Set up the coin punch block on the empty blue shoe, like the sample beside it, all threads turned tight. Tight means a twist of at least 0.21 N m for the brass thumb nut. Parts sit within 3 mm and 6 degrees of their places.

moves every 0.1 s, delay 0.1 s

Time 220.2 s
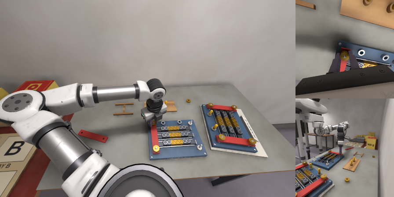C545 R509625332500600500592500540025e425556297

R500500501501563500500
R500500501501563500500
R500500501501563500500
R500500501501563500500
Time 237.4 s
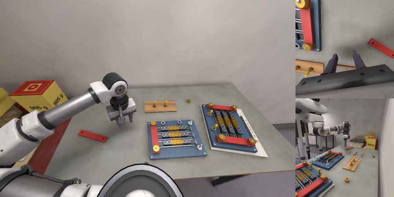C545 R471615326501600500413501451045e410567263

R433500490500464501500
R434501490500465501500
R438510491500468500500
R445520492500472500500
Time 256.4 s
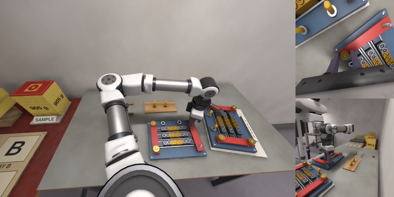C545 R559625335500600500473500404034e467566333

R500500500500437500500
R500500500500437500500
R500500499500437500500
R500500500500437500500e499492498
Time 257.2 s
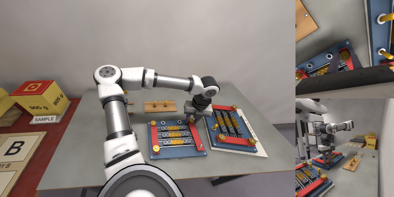C545 R559624335500600500600500492034e468557332

R500500500500437500500
R500500499500437500500
R500500499500438500500
R500500500500442500485
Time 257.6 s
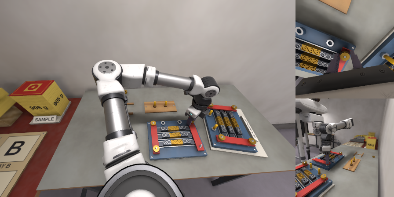C545 R559624335500600500570500572034e469552331

R500500500500462500500
R500500500500484500500e500500500
R500500500500497500500
hold
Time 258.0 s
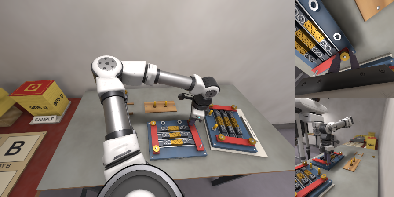C545 R559624335500600501532500595026e469548330

hold
hold
R500500500500500500490
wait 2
R500500500500524500500
R500500500500549500500
R500500500500562500500
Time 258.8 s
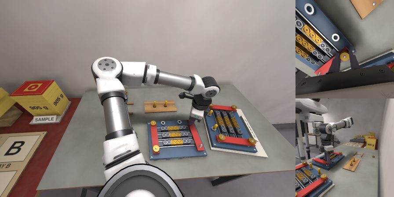C545 R559624335500600501551500586026e469549330

R500500500500563500500
R500500500500563500500
R500500500500563500500
R500500500500563500500
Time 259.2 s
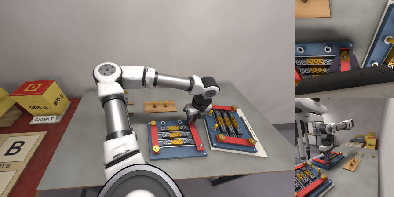C545 R559625335500600500600500505026e468556332

R499500500501563500500
R499500500501563500500e499514502
R499500500500563501500
R499500500500563501500
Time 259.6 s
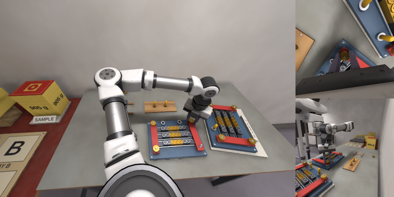C545 R559624335501600500575500434026e467559332

R499500500500563501500
R499500501501563500500
R499500501501563500500
R499500501501563501500
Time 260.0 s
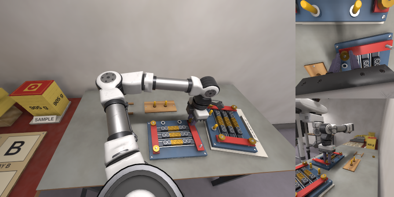C545 R559625335501600500486500401026e467564333

R499500501501563501500
R499500501501563501500
R499500501500563500500e500511501
R499500501500563500500
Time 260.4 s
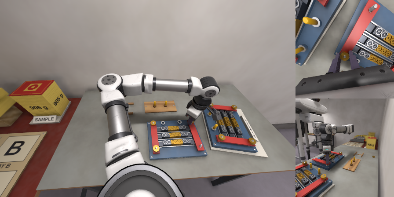C545 R559625335500600500421500439026e467566333

R499500501501563500500
R499500501501563501500
R499500501501563501500
R499500501501563501500
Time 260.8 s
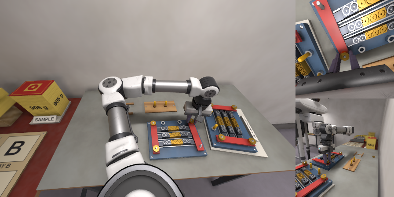C545 R559625335500600500405500533026e467570334

R499500501501563500500
R499500501501563501500
R499500501501559501510
R499500501501539501508e502506501
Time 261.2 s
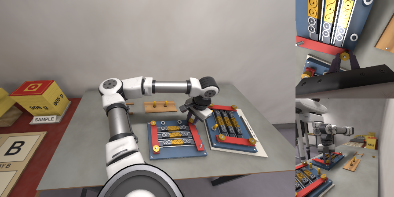C545 R559625335500600500455500589026e467572334

R500500501500517500500
hold
hold
R500499500
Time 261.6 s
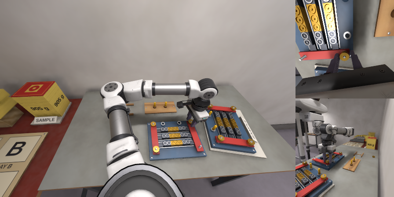C545 R559627335500600500478500598034e468576334

R500499500500495500500
R500500500500475500500
R500500500500453500500
R500500500500440500500
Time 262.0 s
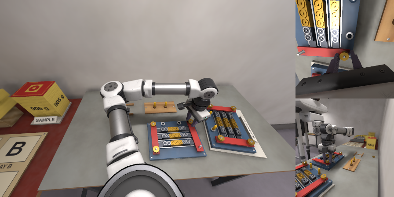C545 R559627335500600500448500585034e468574334

R500500500500437500500
R500500500500437500500
R500500500500437500500
R500500500500437499500
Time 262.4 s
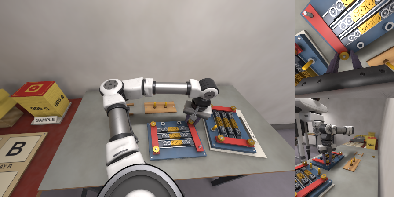C545 R559627335499600501401499514034e468572334

R500500500500437499500
R500500500499437499500
R500500500499437499500
R500500500500437500500
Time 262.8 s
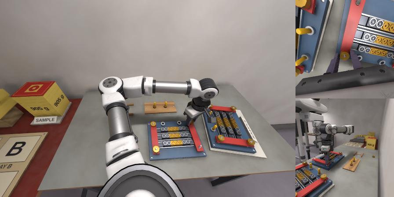C545 R559627335500600500426500433034e467569334

R500500499500437500500
R500500500500437500500
R500500500500437499500
R500500500500437499500
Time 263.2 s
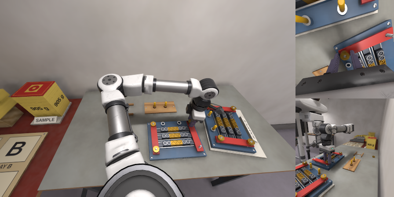C545 R559627335500600501505501400034e468565333

R500500499500437499500
R500500500499437500500
R500500500499437500500
R500500500500437500500
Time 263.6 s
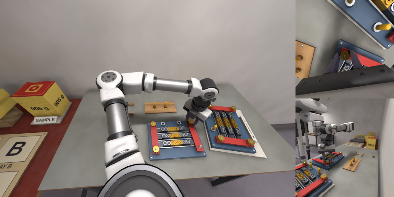C545 R559627335500600500573500432034e468563333

R500500500500437500500
R500500500500437500500
R500501500500437500500
R500500500500438500500
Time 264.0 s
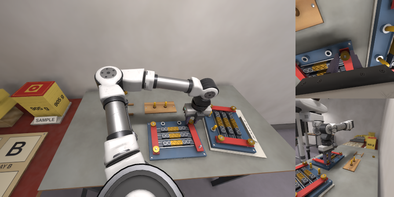C545 R559627335500600500597500524034e468557332

R500500500500438500500
R500500500500437499500e501490495
R500500499500441500485
R500500499500461500500
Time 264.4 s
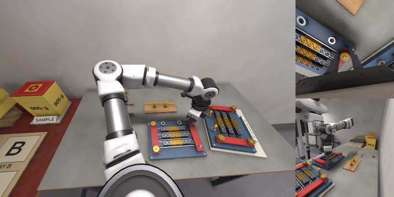C545 R559625335500600500545500589034e469550330

R500499500500484500500
hold
hold
R500500500
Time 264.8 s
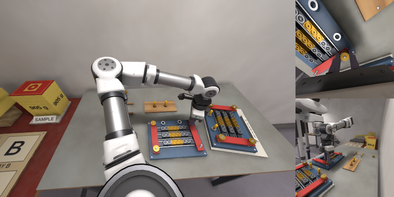C545 R559625335500600500532500595026e469549330

hold
hold
R500500500500524500490
R500500500500549500500
R500500500500562500500
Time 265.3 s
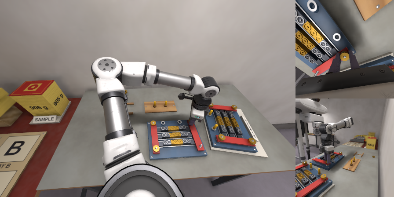C545 R559625335500600500552500586025e469551331

R500500500500563500500
R500500500500563500500
R500500500500563500500e498515503
R500500500501563500500
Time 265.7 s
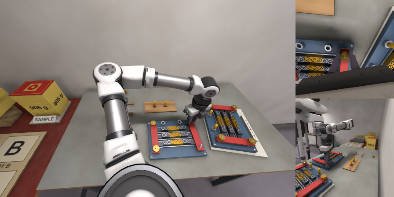C545 R559625335500600500597500526025e468555331

R500500500501563500500
R499500500500563500500
R499500500500563500500
R499500500500563500500
